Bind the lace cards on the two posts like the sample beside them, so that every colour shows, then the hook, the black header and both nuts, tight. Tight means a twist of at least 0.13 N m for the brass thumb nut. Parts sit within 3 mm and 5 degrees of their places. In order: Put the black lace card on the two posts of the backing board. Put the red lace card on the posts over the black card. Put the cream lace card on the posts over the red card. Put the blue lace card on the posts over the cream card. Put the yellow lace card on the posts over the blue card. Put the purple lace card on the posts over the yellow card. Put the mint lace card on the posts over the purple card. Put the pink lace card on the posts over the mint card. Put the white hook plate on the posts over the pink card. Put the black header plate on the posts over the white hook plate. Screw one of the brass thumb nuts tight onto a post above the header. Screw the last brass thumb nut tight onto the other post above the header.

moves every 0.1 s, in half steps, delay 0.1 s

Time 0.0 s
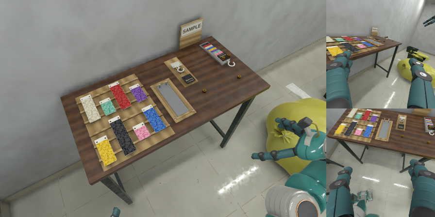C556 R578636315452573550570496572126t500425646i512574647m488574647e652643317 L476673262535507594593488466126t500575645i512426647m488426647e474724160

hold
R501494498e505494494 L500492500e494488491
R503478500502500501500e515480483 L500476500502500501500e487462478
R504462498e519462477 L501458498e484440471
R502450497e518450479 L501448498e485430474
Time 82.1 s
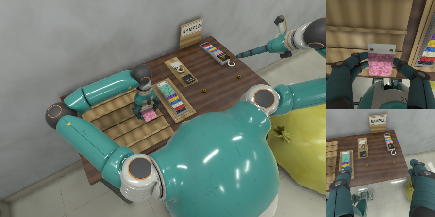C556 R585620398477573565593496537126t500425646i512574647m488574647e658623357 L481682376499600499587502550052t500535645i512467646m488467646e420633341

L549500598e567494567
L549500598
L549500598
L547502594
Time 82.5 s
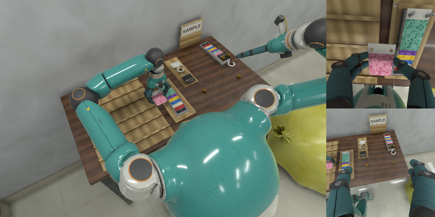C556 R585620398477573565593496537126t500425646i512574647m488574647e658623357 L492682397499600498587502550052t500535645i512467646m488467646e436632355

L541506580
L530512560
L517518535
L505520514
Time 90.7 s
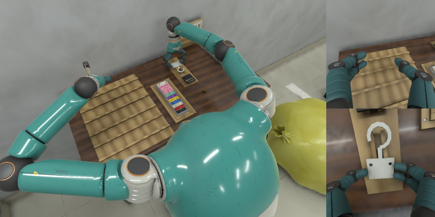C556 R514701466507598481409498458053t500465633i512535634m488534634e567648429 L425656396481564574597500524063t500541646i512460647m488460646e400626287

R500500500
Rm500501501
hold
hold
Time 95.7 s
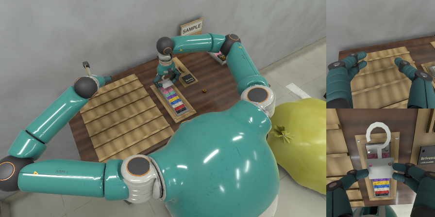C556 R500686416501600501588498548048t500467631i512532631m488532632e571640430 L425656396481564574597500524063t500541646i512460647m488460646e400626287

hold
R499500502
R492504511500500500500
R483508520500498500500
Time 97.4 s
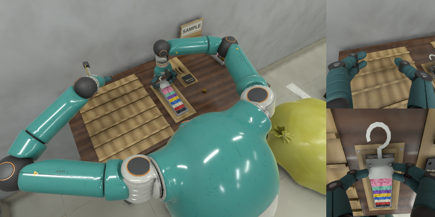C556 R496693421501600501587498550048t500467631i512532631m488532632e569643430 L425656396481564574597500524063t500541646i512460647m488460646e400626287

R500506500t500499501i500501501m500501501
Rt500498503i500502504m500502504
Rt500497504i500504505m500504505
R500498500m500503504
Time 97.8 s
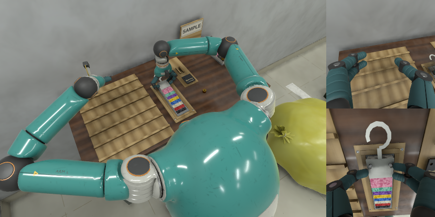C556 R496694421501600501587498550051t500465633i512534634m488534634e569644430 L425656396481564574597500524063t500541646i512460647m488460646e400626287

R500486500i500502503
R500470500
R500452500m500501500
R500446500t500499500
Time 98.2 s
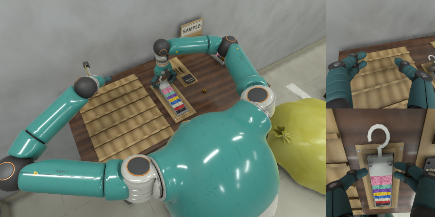C556 R496690421501600501587499550055t500464635i512537638m488536637e568640430 L425656396481564574597500524063t500541646i512460647m488460646e400626287

R500462500
Rt500498501
hold
hold
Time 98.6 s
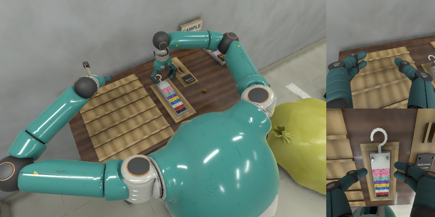C556 R496683421501600501587498550057t500462636i512537638m488537637e568638430 L425656396481564574597500524063t500541646i512460647m488460646e400626287

Ri500501500m500500501
Rt500495504i500505503m500505504
Rt500483509i500517508m500517509
Rt500472509i500529509m500528509
Rt500471505i500526506m500526506
Rt500482502
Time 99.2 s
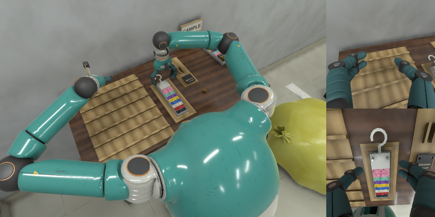C556 R496683421501600501587498550103t500440646i512560647m488560647e568638430 L425656396481564574597500524063t500541646i512460647m488460646e400626287

Rt500493500i500510499m500510499
Rt500496499
hold
Rt500503499i500496500m500496500
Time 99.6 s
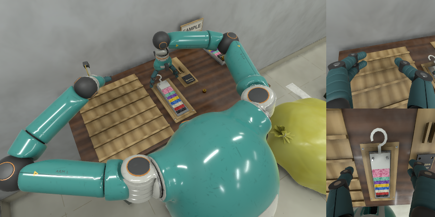C556 R496683421501600501587498550126t500426646i512573647m488573647e568638430 L425656396481564574597500524063t500541646i512460647m488460646e400626287

R506500502t500512500i500488500m500488500
R512502504t500512500i500488500m500488500
R518504509t500510500i500489500m500489500
R524504511t500507500i500489500m500489500
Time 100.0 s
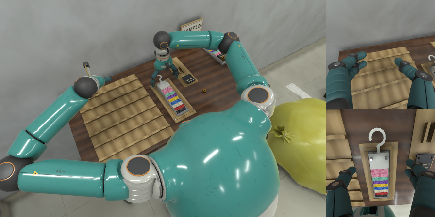C556 R498684421501600501587498550107t500437646i512562647m488561647e571638430 L425656396481564574597500524063t500541646i512460647m488460646e400626287

R532506514t500505500i500489500m500488500
R537508517t500505500i500489500m500489500
R538508516t500506500i500489500m500488500
R538506516500502500500t500507500i500490500m500495500
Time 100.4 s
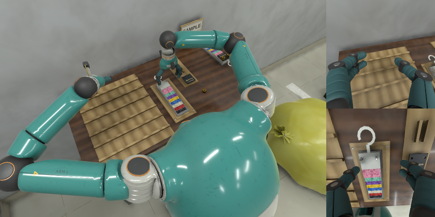C556 R505685424501600501587499550087t500444646i512549647m488548647e579639431 L425656396481564574597500524063t500541646i512460647m488460646e400626287

R537506517t500508500i500495500m500495500
R537506517t500509500i500496500m500496500
R538508516t500509500
R538508516t500500499i500496500m500497500
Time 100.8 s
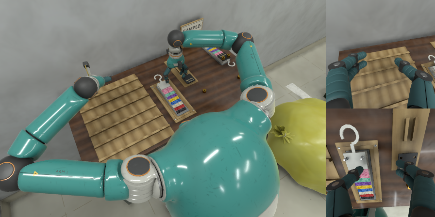C556 R513686428501600501587499549070t500454646i512541647m488542647e588639430 L425656396481564574597500524063t500541646i512460647m488460646e400626287

R540508517t500499500i500499500m500499500
R539506518t500501500i500499500m500499500
R537506517500502500500t500506500i500497500m500497500
R535506516t500500499i500500499m500499500
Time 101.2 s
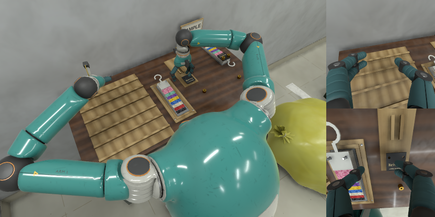C556 R522688431501600501587498549067t500456646i512539647m488540647e596639429 L425656396481564574597500524063t500541646i512460647m488460646e400626287

R534506515t500503500i500498500m500497500
R529506511t500501500i500502500m500501500
R521504508
R512504507
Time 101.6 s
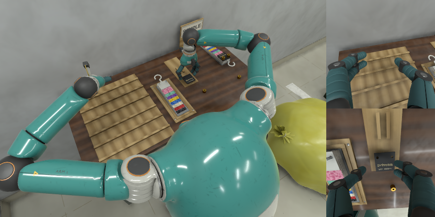C556 R529689434501600501587499549062t500459646i512539647m488538647e603638428 L425656396481564574597500524063t500541646i512460647m488460646e400626287

R505502504
R502500501m500501500
hold
hold
R500510500
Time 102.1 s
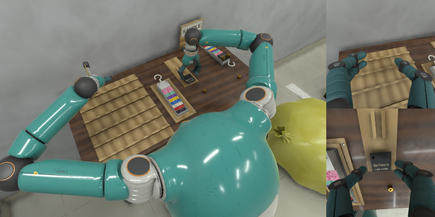C556 R530690435501600501587498549064t500459646i512540647m488540647e603638427 L425656396481564574597500524063t500541646i512460647m488460646e400626287

R502524501500498500500
R502534501
R502534501500496500500
R500526500
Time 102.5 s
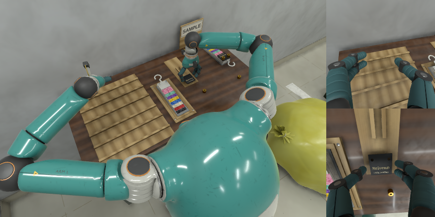C556 R530695435501600501587498550064t500459646i512540647m488540647e604640427 L425656396481564574597500524063t500541646i512460647m488460646e400626287

R500516500
hold
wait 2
R500498500t500508500i500495500m500495500
Rt500510500
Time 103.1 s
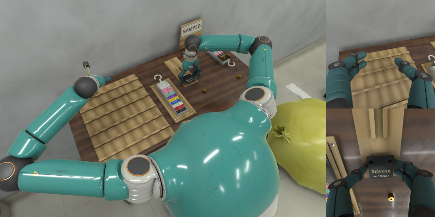C556 R530698435501600501586498551063t500459646i512539647m488540647e604642427 L425656396481564574597500524063t500541646i512460647m488460646e400626287

R500498500t500505500i500495500m500495500
Ri500495500m500495500
Rt500503500i500498500m500498500
Rt500507498i500497499m500497499
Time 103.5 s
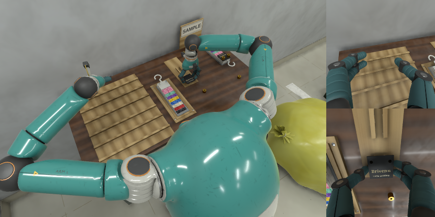C556 R530698435501600501586498551053t500464646i512535647m488535647e604641427 L425656396481564574597500524063t500541646i512460647m488460646e400626287

Rt500511498i500495499m500495499
R500498500
R500490500i500493499m500493499
R500476500
R500458500
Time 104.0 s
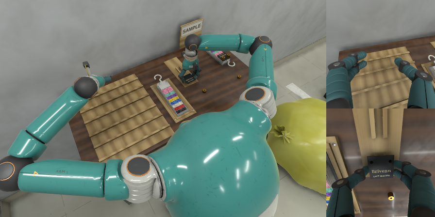C556 R530696435501600501586499551052t500467645i512536647m488535647e604640427 L425656396481564574597500524063t500541646i512460647m488460646e400626287

R495444496e492472501
R471444481e467476508
R446454462e441486513
R428476449498498499500e422500515
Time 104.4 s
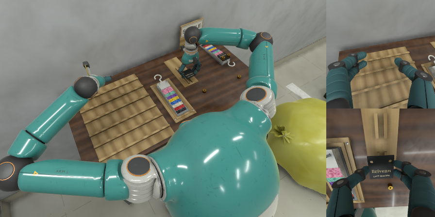C556 R526685432501600501586499551051t500467645i512536646m488535647e597636429 L425656396481564574597500525063t500541646i512460647m488460646e400626287

R420492446e413504510
R417500444
R420502446
R432508455
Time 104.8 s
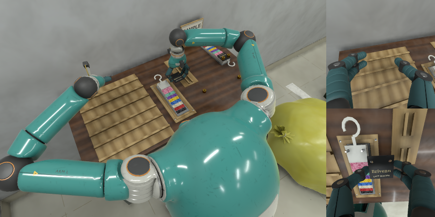C556 R508683421501600500586499551051t500467645i512536646m488535647e578637431 L425656396481564574597500525063t500541646i512460647m488460646e400626287

R449512468
R474518481
R492520494
R500512500
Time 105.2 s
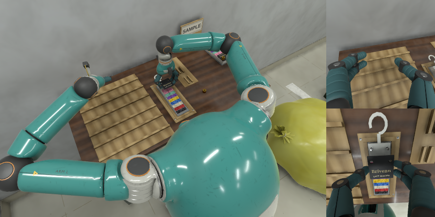C556 R499686415502600500586499551051t500467645i512536646m488535647e570640430 L425656396481564574597500525063t500541646i512460647m488460646e400626287

hold
hold
R493500510
R486500519
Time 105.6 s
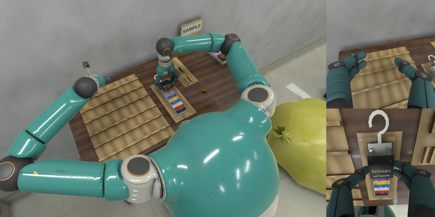C556 R499687416501600500586499551051t500467645i512536646m488535647e570640430 L425656396481564574597500524063t500541646i512460647m488460646e400626287

R485502521
R489502519
R493504512503502500500
R498508503
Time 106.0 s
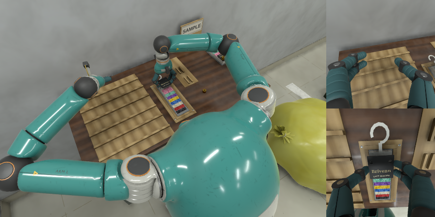C556 R496687420501600501586498551051t500467645i512536646m488535647e568640430 L425656396481564574597500525063t500541646i512460647m488460646e400626287

R500512500500500500500
R500514500
R500518500
R501522498
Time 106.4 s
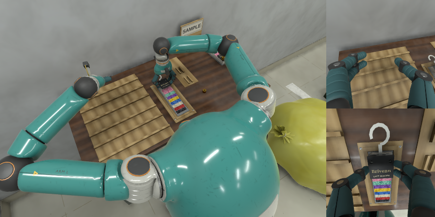C556 R496690420501600501586498551051t500467645i512536646m488535647e569641430 L425656396481564574597500524063t500541646i512460647m488460646e400626287

hold
R500504500
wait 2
Rt500504500i500496500m500497500
R500498500t500499500i500499500m500499500
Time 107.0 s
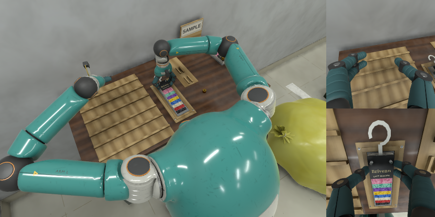C556 R496692420502600501586498551052t500466645i512535646m488535647e569642430 L425656396481564574597500524063t500541646i512460647m488460646e400626287

Rt500499500i500502500m500502500
Rt500498500i500503500m500503500
Rt500497500i500504500m500504500
R500496500t500494500i500504500m500504500
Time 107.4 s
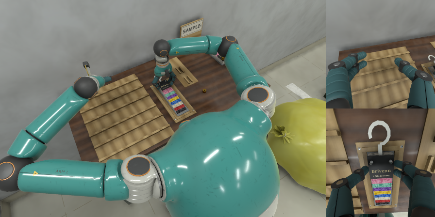C556 R496692419501600501586498551057t500464646i512538647m488538647e569642430 L425656396481564574597500524063t500541646i512460647m488460646e400626287

R500486500i500502500m500502500
R502474501
R507456500
R520446497e518456503
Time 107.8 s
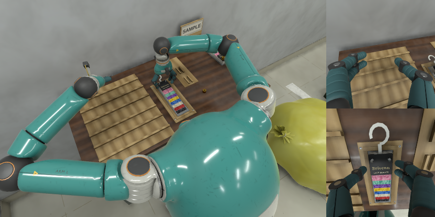C556 R497686419501600501586498551064t500459646i512540647m488540647e569639430 L425656396481564574597500524063t500541646i512460647m488460646e400626287

R552460496500494500500e551452505
R585482493500488500500e584472505
R599492491499482502500e597490500
R603498492497478500500e602492493
